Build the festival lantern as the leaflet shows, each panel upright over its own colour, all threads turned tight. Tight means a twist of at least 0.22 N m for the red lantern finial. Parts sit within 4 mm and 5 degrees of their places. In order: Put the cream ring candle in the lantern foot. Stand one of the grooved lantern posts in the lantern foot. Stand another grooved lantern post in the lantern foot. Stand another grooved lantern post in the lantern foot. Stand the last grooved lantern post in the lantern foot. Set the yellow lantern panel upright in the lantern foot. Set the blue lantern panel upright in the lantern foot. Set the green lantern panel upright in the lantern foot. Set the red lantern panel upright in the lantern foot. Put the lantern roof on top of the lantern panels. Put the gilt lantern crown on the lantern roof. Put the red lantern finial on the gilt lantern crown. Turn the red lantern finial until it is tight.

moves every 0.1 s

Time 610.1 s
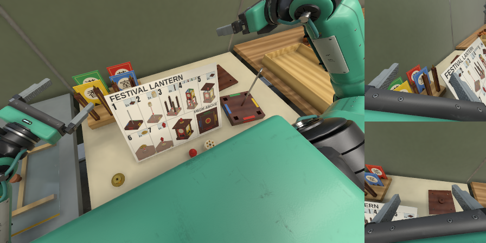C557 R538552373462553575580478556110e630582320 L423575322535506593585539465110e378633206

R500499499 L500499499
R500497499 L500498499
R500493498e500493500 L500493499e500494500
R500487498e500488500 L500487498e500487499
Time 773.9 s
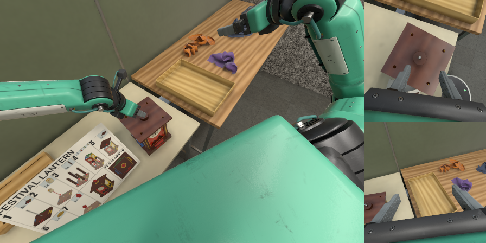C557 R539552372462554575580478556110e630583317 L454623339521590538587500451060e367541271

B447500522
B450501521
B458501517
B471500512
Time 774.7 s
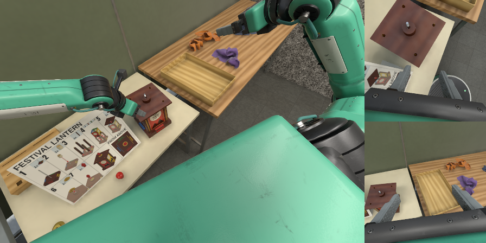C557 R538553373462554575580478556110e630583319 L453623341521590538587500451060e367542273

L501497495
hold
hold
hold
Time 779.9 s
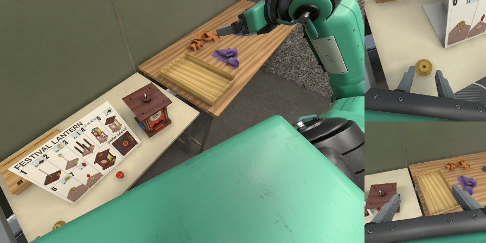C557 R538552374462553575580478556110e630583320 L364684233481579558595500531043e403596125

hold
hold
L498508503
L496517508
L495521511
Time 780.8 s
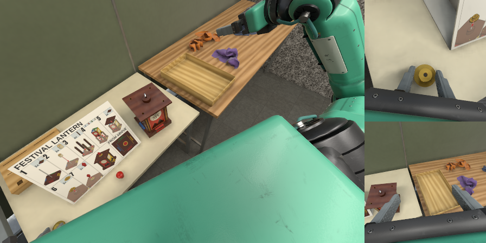C557 R538552374462553575580478556110e630583320 L362697240481579559595500531043e401607133

hold
hold
hold
hold
L500499499500500500460
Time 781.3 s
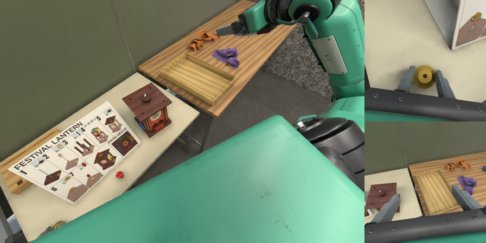C557 R538552374462553575580478556110e630583320 L362698240481579558595500531043e401608133

L500499499500500500460
L500499499501500500465
hold
L500497499500500500500
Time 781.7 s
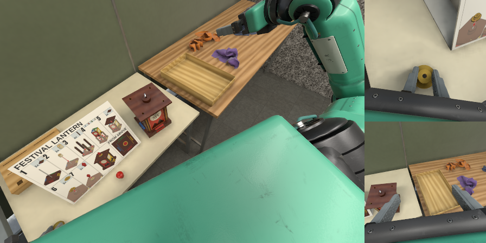C557 R538552374462553575580478556110e630583320 L361698240481579559595500531028e401608133

L501486499
L502473501500501500500
L508464510501506500500e484480495
L513461521501511500500e471476501
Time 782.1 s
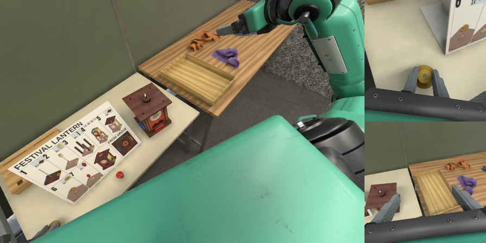C557 R538552374462553575580478556110e630583320 L363687242483578560596500527028e398603131

L518464532501515500500e463480510
L522470537501517500500e460485518
L523474540501516500500e462492524
L524477541500515500500e465499528
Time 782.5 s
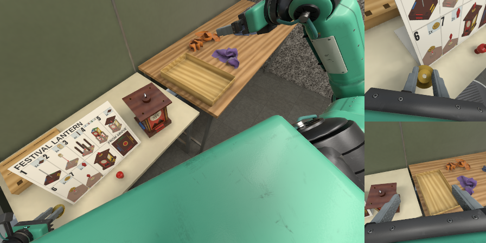C557 R538552374462553575580478556110e630583320 L370675255495578563600500507028e383597138

L525478541500514500500e470506531
L525479541500513500500e475511533
L525480541500511500500e481518535
L525480541501509500500
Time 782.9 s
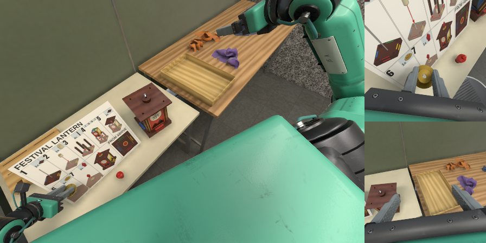C557 R539552373462553575580478556110e630583320 L383665277509578562599500485028e372602152

L526480541501508500500
L526481541500507500500
L526481541500507500500
L525481541500506499500
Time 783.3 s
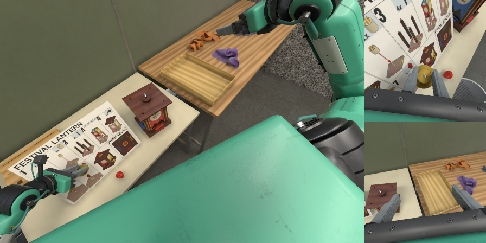C557 R539552373462553575580478556110e630583320 L393658293515578561597500475028e371616170

L525481541500505499500
L526482541500504500500
L527482541500503500500
L527482540501503500500
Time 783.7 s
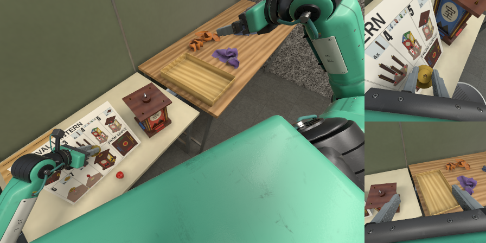C557 R539552373462553575580478556110e630583320 L406649314521578559595499468028e374627194

L527482540
L527483540501502500500
L527484540
L528484540
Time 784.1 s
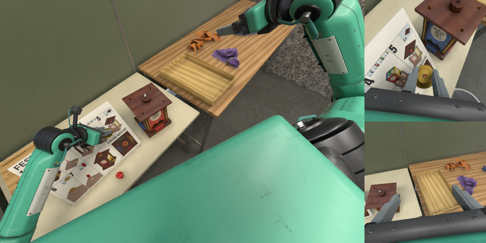C557 R539552373462553575580478556110e630583320 L417643330522578559594500465028e379633217

L529484540
L529485540
L529485540501499499500e524499549
L529485540e525497548
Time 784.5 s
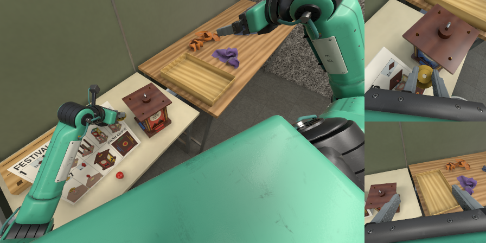C557 R539552373462553575580478556110e629583319 L432636350523578559594500465028e388633240

L529485539e524493547
L528486538500500500500e523489545
L523488533e520488537
L518490524e516490528
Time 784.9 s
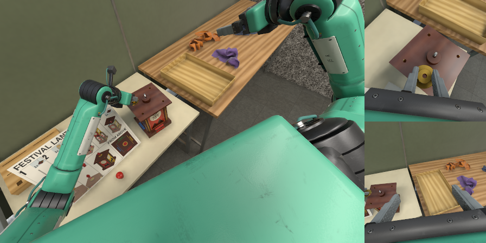C557 R539552373462553575580478556110e629583319 L444631367523578559594499465028e398629258

L509494512
hold
L499499498
hold
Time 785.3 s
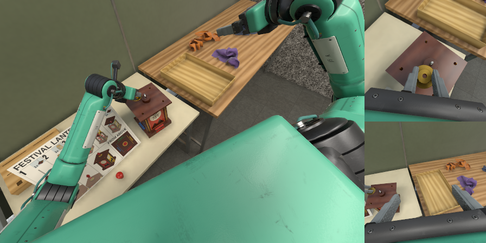C557 R538552373462553575580478556110e629583319 L446629371523578559594500465028e400628262

hold
hold
L508500508
L516500517
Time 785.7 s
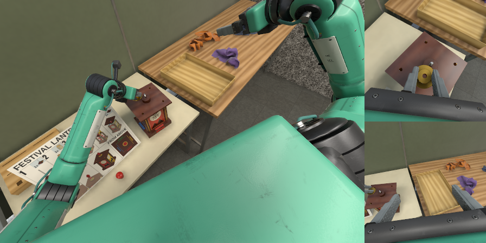C557 R539552373461553575580478556110e629583319 L447630371522578559594499465028e401627263

L519502518
L515504515500499500500
L507506507
L502506501
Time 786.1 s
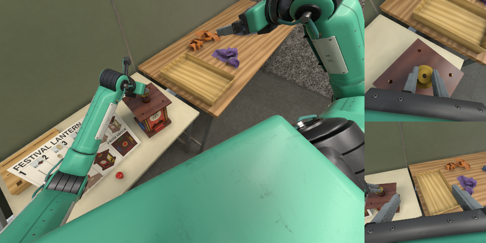C557 R538552373461553575580478556110e629583319 L454632379522578559594499466028e406626268

L499508498
L499508498
L499505499
L500501499
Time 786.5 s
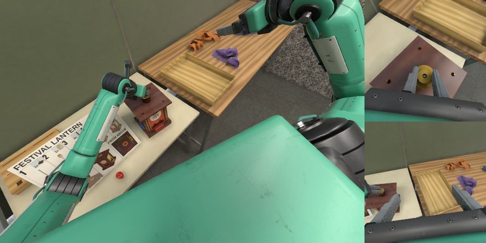C557 R538552373461553575580478556110e629583319 L454635379522578559594499466028e407627267

hold
hold
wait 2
L499498498
L498498498
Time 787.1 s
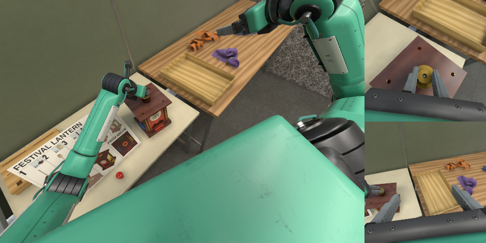C557 R538552373461553575580478556110e629583319 L454635379522578559594499466028e407627267

hold
hold
hold
L500503499
L500508499
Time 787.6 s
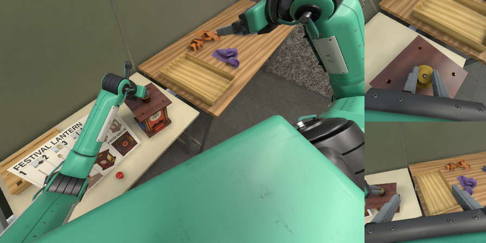C557 R538552373461553575580478556110e629583319 L454637379522578559594499465028e407627267

L500510499
L499509498
L499505498
hold
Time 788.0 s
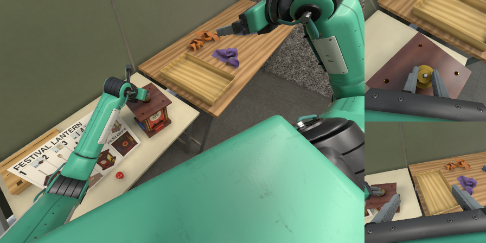C557 R538552373461553575580478556110e629583319 L454640379522578559594499466028e407628266

hold
L500499499500500500515
hold
hold
hold
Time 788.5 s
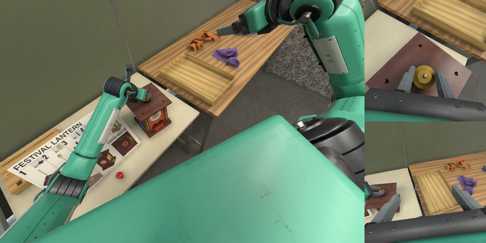C557 R538552373461553575580478556110e629583319 L454640379522578559594499466043e407628266

L499493496e502500500
L497482491e498499500
L494474482499500501500e492497500
L490472474497500501500e488496499
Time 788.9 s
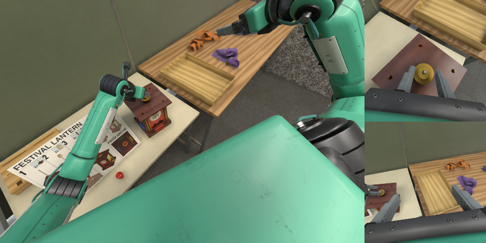C557 R538552373461553575580478556110e629583319 L453634375522578558594500466043e405628265

L487482465494500502500e486498493
L484500457491499503500e485503484
L482515454490499504500e484508477
L482523454491499503500
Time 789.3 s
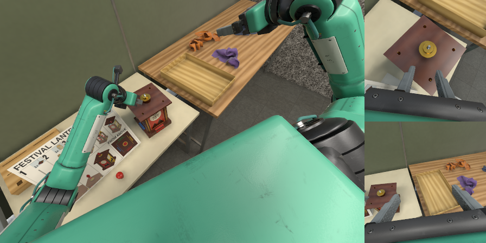C557 R538552373461553575580478556110e629583319 L446632359518585550594500466043e399629258

L483526455491499503500
L483528456491498503500e474500472
L483530457491498503500e473498471
L483531458491498503500
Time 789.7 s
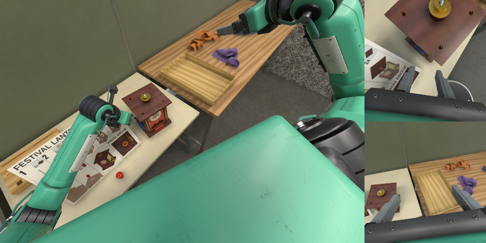C557 R539552373461553575580478556110e629583319 L439644340512591539595500469043e389631245

L485532459491498502500
L485531460491498502500
L484532460490498503500
L484532459490498503500
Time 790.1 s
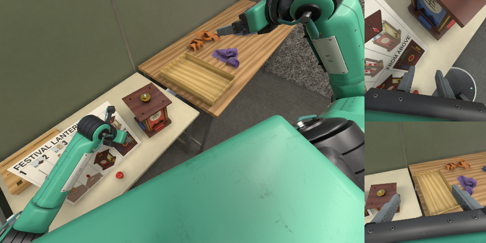C557 R539552373461553575580478556110e629583320 L432658323508596526596500472043e384633231

L484531459490498503500
L484530459490497503500
L484530459490497502500e495501471
L484530459490497502500e496500471
